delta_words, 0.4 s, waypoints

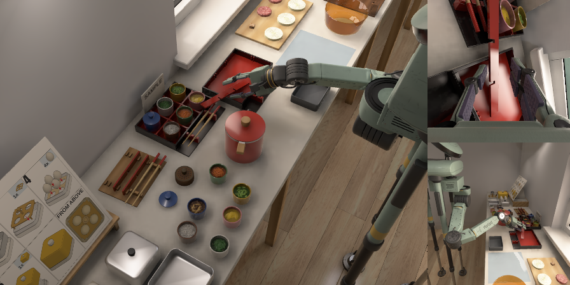R 70 1198 1160, -79 56 25, -36 -75 55, 42. Base. Camera 1247, 0 79 61, 100 -1 0

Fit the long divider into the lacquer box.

R left 9 down 5 away 4 tipaway 0 B500500500
